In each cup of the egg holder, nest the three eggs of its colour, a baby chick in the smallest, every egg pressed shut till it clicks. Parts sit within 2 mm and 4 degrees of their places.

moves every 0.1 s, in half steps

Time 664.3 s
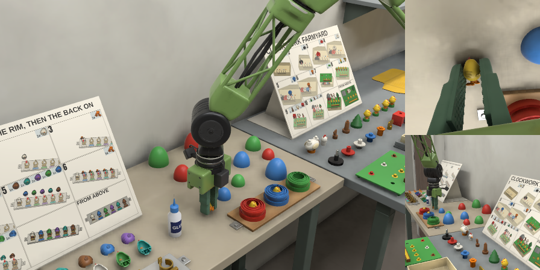C528 R506676482500600500561500579019e575520481

hold
hold
hold
R500500500500500500511
hold
hold
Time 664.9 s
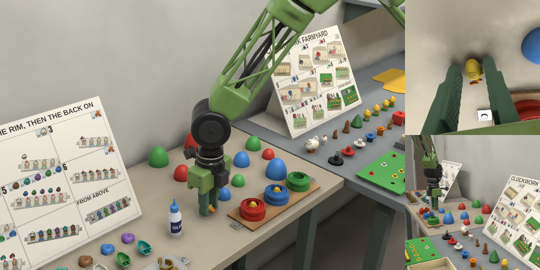C528 R506676482500600500561500579030e575520481

hold
R500498500
R500492500
R500482500
R500474500
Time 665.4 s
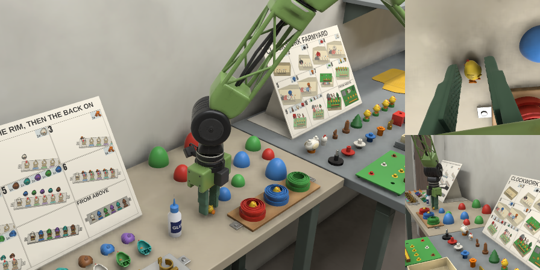C528 R506674482500600500561500579030e576519481

R502474500496500496500
R504480498489500487500
R502488498485500479500
R502494498480500473500
R502496498478500471500
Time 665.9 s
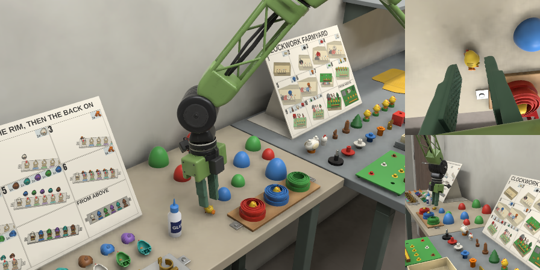C528 R506669482511599492561500579030e575521485

R502498498476500471500
R504496498476500471500
R502496498476500471500
R502494498478500471500
R502494500478500469500
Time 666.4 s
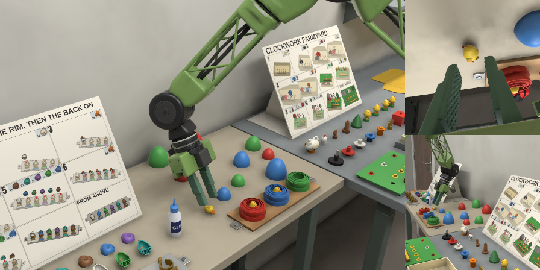C528 R507668481539587470561500579030e565532492

R502494498476500469500
R500496500476500471500
R502496500478500471500
R502498500478500469500
R502500498478500471500
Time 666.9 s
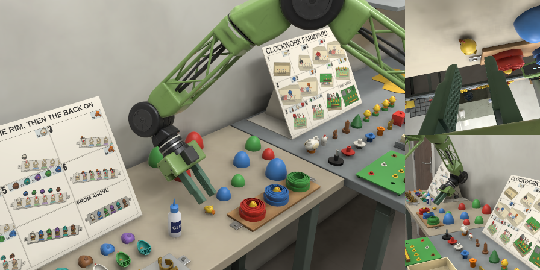C528 R507666481560565453561500579030e555548499

R504500498483500477500
R504498498487500483500
R502500498491500489500
hold
hold
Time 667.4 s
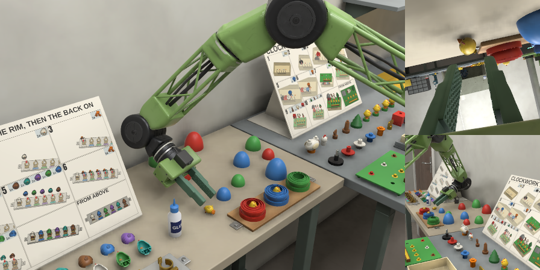C528 R508666481568550447561500579030e550557501

hold
hold
hold
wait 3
R510514493504498506500
R515528489507496510500
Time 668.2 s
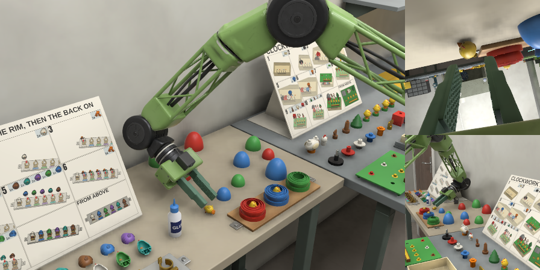C528 R509668480567553449560500580030e550556501

R511526491506496508500
R504524498
R502516498
R500510498
hold
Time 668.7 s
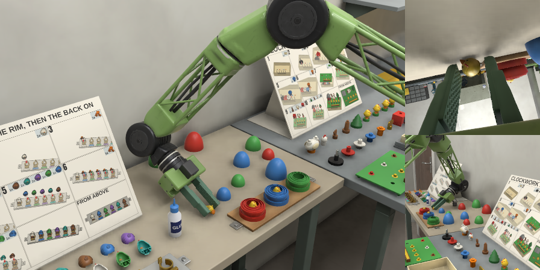C528 R510673479567556451559500581030e550556499

hold
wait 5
R500500500500500500487
hold
hold
hold
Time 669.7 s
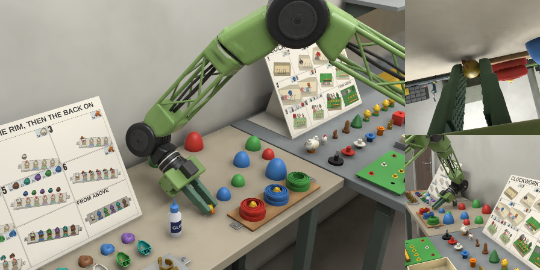C528 R510673479567556451559500581018e550556499

R500496500
R500490500
R500490500502500504500
R498494502507502510500
R496498502511502515500
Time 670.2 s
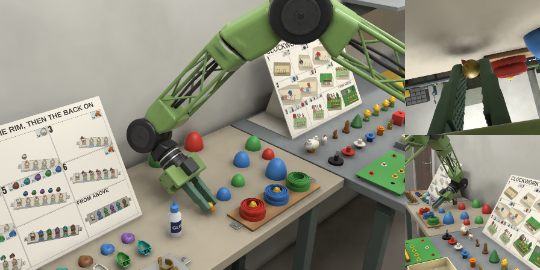C528 R510671479565559452560500580018e551553499

R494500502515504519500
R492500504519504523500
R492500506522506527500
R490500507522506529500
R489500509522504529500
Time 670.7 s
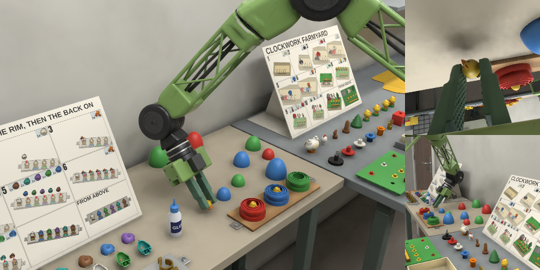C528 R508671480547579462563500577018e560540495

R487500509524504529500
R487500509524506529500
R487500511524506527500
R487504513524506527500
R487502511526506526500
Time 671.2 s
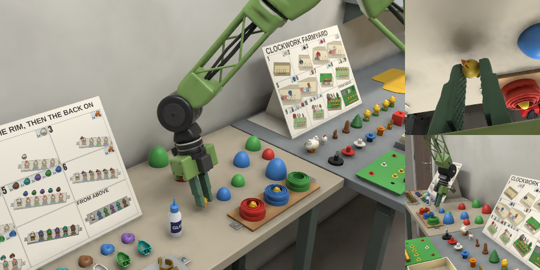C528 R505672483526594477567500574018e569528490

R487502513526504526500
R485502513526504526500
R487502513526506526500
R487504513526506526500
R487504513526506524500
